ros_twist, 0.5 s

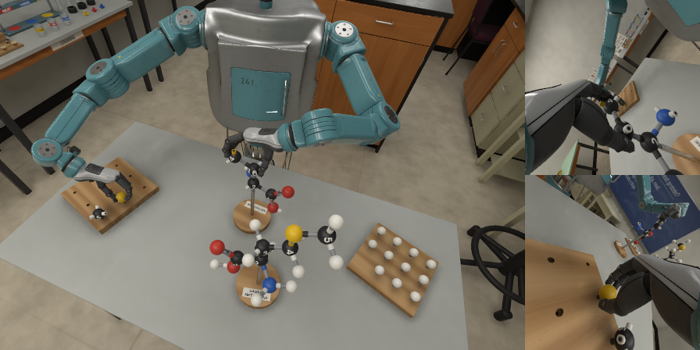R 494 -396 55, 16 22 -96, -12 97 21, 28, tips 16 25 125, 24 68 126, 6 69 126. L 475 0 257, 14 -36 -92, 32 90 -30, 84, tips 15 3 125, 24 -96 126, 6 -97 125. Base. Camera 951 66 779, -64 -3 -77, -10 99 5

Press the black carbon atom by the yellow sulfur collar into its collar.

right_twist: {linear: {x: 0.000, y: 0.000, z: 0.000}, angular: {x: 0.00, y: 0.00, z: 0.00}}
right_gripper: {position: 0.013}
right_thumb: {thumb_x: 0.000, thumb_y: 0.000, thumb_z: 0.000}
right_index: {index_x: 0.000, index_y: 0.000, index_z: 0.000}
right_middle: {middle_x: 0.000, middle_y: 0.000, middle_z: 0.000}
left_twist: {linear: {x: 0.000, y: 0.000, z: 0.000}, angular: {x: 0.00, y: 0.00, z: 0.00}}
left_gripper: {position: 0.094}
left_thumb: {thumb_x: -0.006, thumb_y: 0.116, thumb_z: 0.010}
left_index: {index_x: 0.006, index_y: -0.062, index_z: -0.003}
left_middle: {middle_x: -0.004, middle_y: -0.063, middle_z: 0.006}
cmd_vel: {linear: {x: 0.000, y: 0.000}, angular: {z: 0.000}}
